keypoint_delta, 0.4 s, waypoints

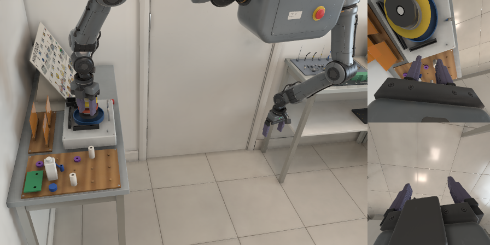R 565 1107 1416, 0 100 0, 87 0 49, 94. L -309 803 1085, 0 100 0, 95 0 -31, 38. Base. Camera 1777, 5 61 79, 100 -8 0

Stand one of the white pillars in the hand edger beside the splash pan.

R500500500 L521582417501500530497499473 B500500500
